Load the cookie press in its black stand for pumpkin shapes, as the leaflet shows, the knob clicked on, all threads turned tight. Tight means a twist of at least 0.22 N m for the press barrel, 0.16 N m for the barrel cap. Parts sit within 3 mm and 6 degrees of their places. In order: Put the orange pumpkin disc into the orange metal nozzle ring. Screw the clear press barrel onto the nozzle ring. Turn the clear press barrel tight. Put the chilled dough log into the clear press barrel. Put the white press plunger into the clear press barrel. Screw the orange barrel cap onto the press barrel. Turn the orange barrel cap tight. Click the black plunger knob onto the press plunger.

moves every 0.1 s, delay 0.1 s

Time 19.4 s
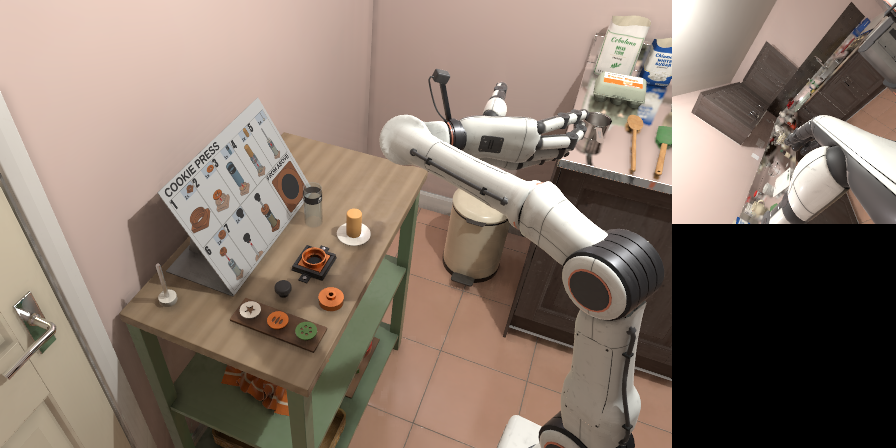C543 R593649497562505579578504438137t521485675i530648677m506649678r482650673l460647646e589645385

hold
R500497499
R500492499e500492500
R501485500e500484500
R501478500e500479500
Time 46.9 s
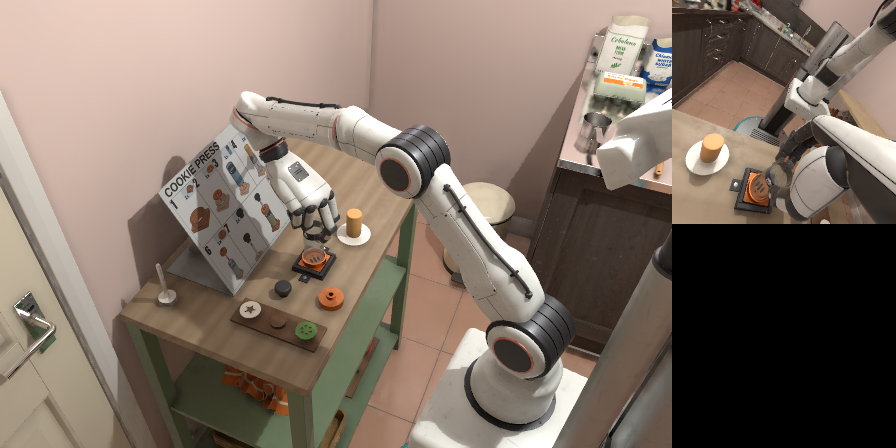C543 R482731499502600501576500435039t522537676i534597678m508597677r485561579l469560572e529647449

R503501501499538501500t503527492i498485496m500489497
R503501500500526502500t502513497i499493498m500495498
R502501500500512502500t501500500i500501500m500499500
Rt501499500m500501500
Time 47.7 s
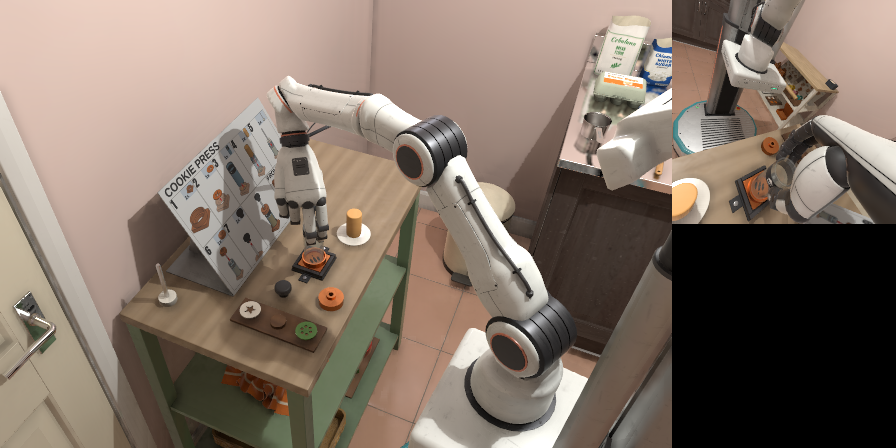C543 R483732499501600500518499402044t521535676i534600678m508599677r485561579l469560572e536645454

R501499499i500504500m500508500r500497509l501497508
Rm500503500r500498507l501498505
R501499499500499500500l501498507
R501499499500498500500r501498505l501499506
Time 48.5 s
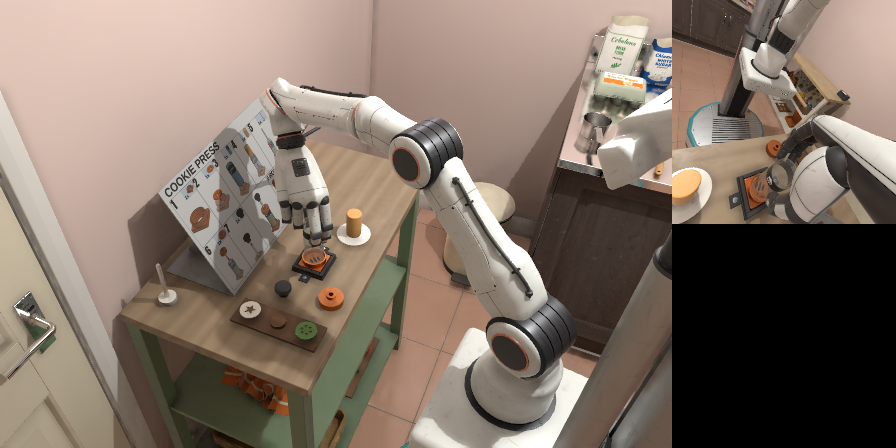C543 R483731499500600500537499407057t521528676i534605678m508606678r486556591l470556584e533646453

R500499499501450499500
R500499498501447499500
R501499498501445498500
R501498499501444498500
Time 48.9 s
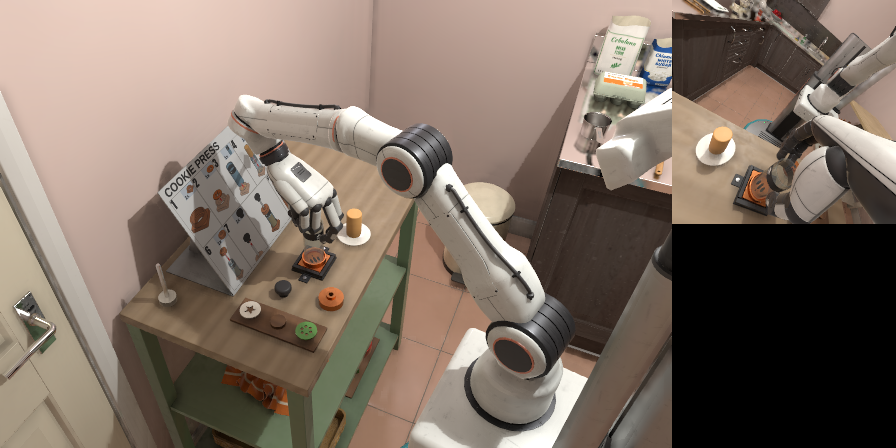C543 R483732499499600500589501455056t521528676i534605678m508605678r486557593l469556584e529643445

R501497499501444499500
R502498499501444499500
R502498499501444499500
R501497499501447500500
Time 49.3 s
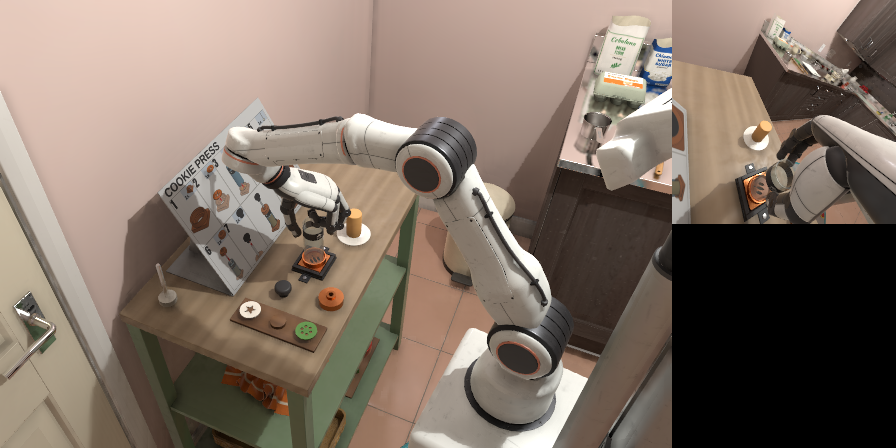C543 R483732499500600500596500528056t521528676i534605678m508605678r486557593l469556584e536630430

R501497499501449500500
R501498500501451500500
R501499500501450501500
R502498499501456501500
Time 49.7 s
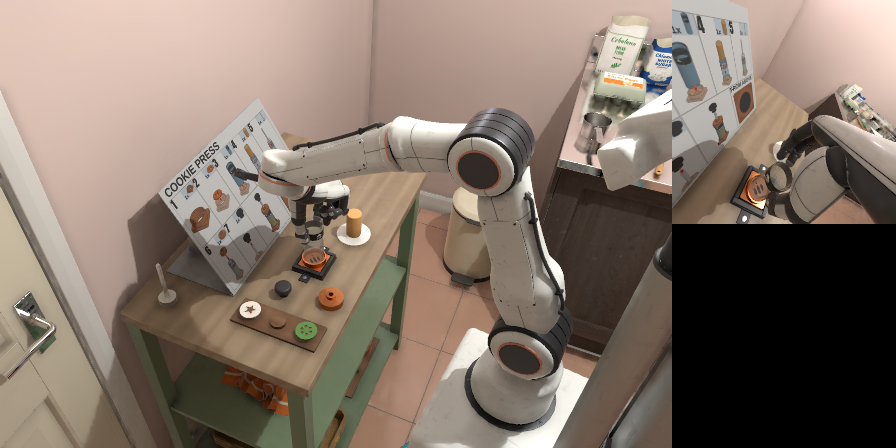C543 R483732499501600499538500592056t521528676i534605678m508605678r486557593l469556584e553620419

R502498499501461501500
R501498499500463501500
R501498499500471502500
R501498500501480502500
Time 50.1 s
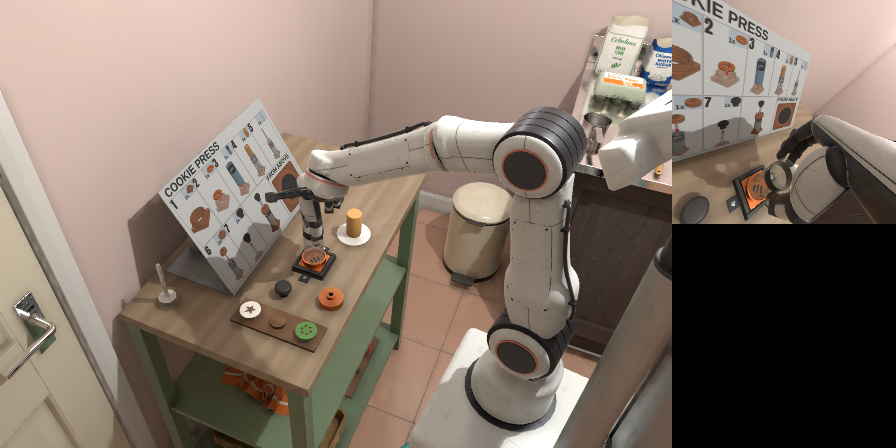C543 R483732499502600500477501597056t521528676i534605678m508605678r486557593l469556584e566616413

R501498500500485501500
R501499500500486501500
R501499500500486501500
R502499500500487501500
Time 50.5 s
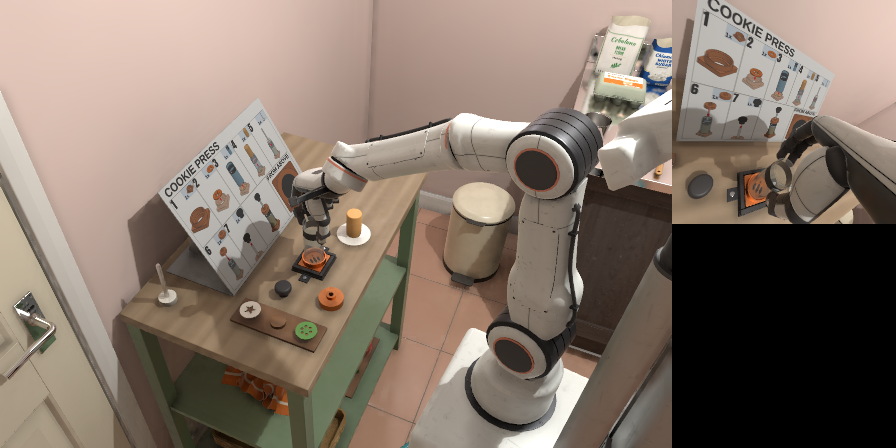C543 R483731499501600500454501589056t521528676i534605678m508605678r486557593l469556584e570615412

R501498501500487501500
R501499500500486501500
R501499500499486501500
R501499500499486501500
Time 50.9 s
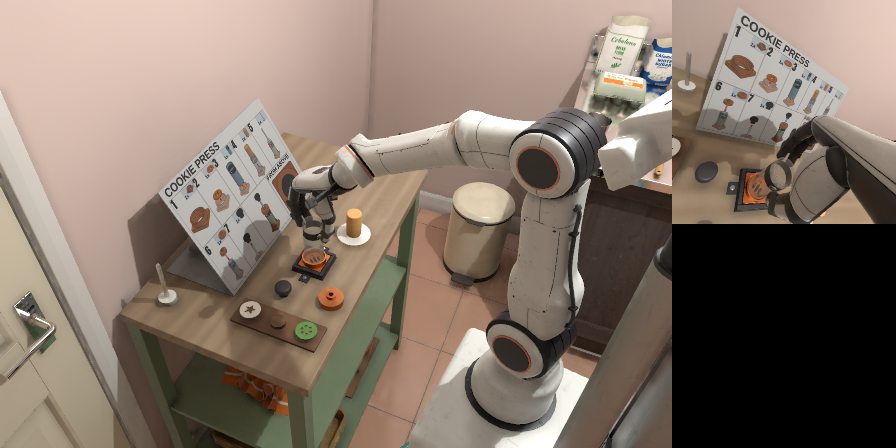C543 R483731499501600501434500576056t521528676i534605678m508605678r486557593l469556584e571615412

R500499500500487501500
R500499500500487500500
R501499500499486500500
R501500500499486501500
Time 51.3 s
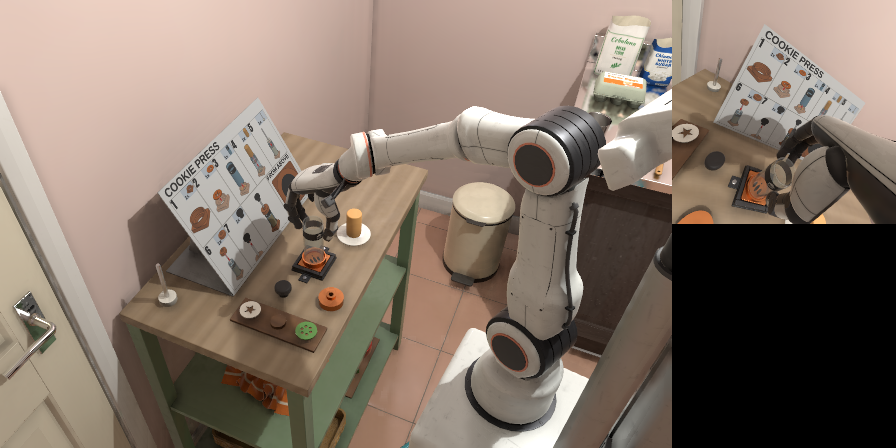C543 R483731499501600501420500560056t521528676i534605678m508605678r486557593l469556584e570615414

R500499500500486501500
R500499500500487500500
R501500500499482500500
R501500500499475500500
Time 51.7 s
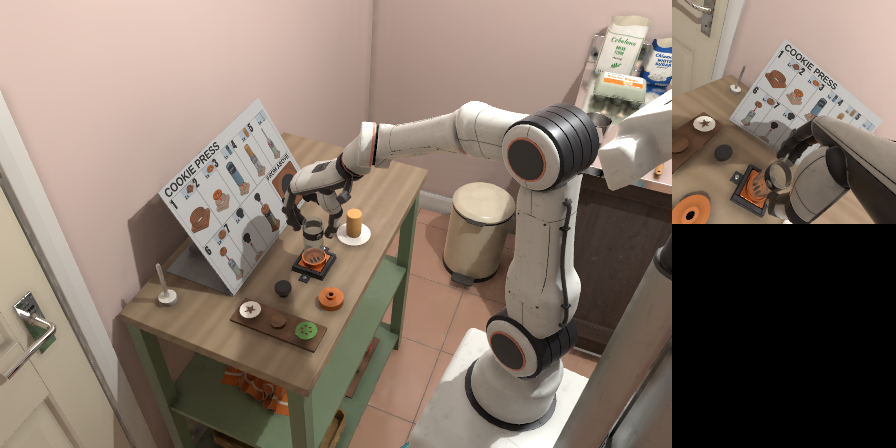C543 R483731499501600501409500542056t521528676i534605678m508605678r486557593l469556584e569616417

R501499500500471501500
R501499500499469500500
R501500500499463500500
R501501500499456499500m501499500
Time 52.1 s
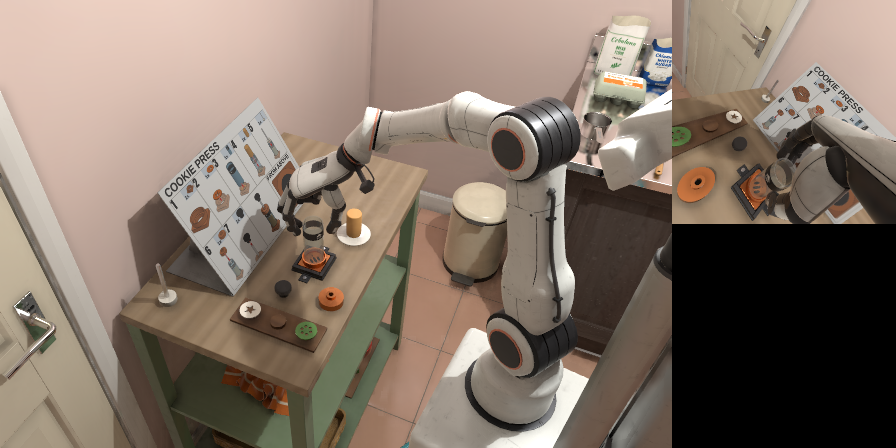C543 R483731499500600501400500507056t521528676i534605678m508605678r486557593l469556584e565618425

R501501500499451499500t500502500i500499500
R501500501498449499500t500507500i499496500m500496499r499500498l501500498
R501500500498452498500t500504500i500495500m500494500r500500501l501500500
R501501500498461498500t500508500i500491500r500500501
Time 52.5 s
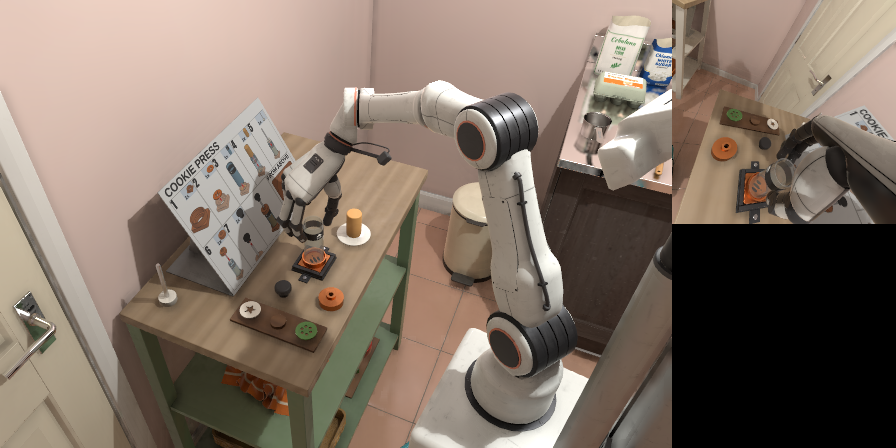C543 R483731499498600502424500435052t522530676i534603678m509603678r486557593l470556584e555627442

R501501499498473498500t500503500i500495500m500495500
R501501500499488498500t500498500i499500500m500495500
Rt500511498i499494499m500494498r500500498l500500499
Rt502526494i499487497m499489496r500500496l500500496
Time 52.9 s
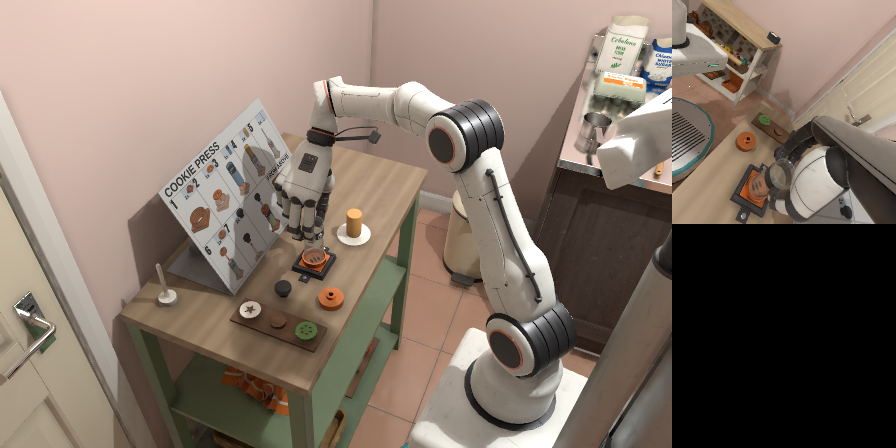C543 R483731499498600500457500410043t522533676i533598678m509597678r486557594l470556584e548634449

Rt503537489i499482495m499485494r500500496l501500496
R501500499500508499500t503535489i498483495r500500496l501501496
R502500499500523499500t503535489i497480495m500482494r500500496l501501496
R502500499500537500500i497481495r500500496
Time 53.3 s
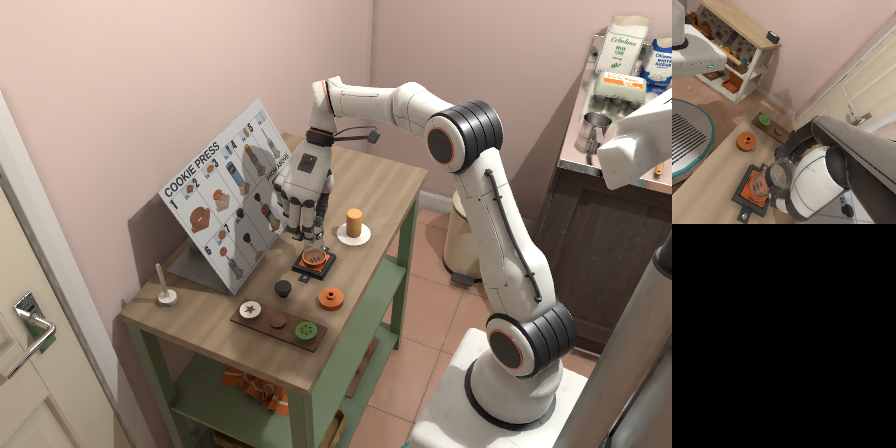C543 R483731499500600500453500412039t521537676i534597678m509596678r486557589l470556580e548634449

R502500499501546501500t504533490i498482495m499483494r500501496l500501497
R502500499501550501500t504530491i498484496m499485495r499501496l500501497
R502500499501550501500t504528492i498485496m499486495r499501496l500501497
R502500499502547501500t504527492r499501497l500501497
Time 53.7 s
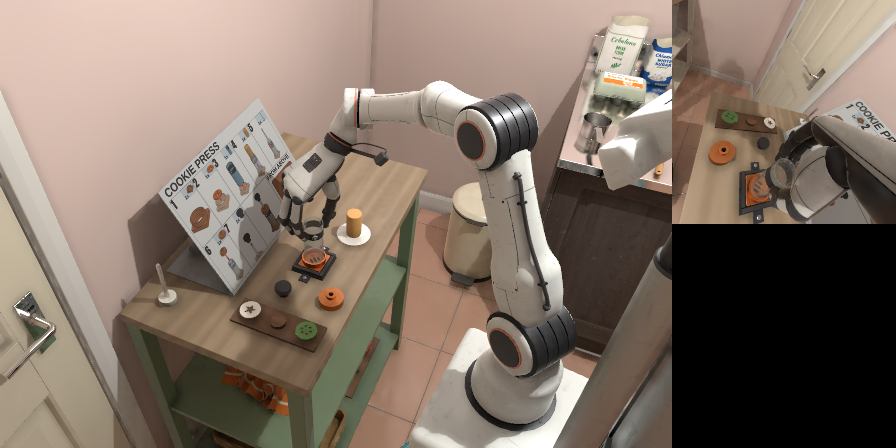C543 R483731499501600499410501457039t520537676i534596678m509596678r486558584l470558576e558624438

R502500499502539501500t504526493i498486497m500487496r500502498l500501498
R502500499502532501500t504525493
R502500499502528501500r500502499
R502500499502526500500t503524493i498486496m499488496r499502499
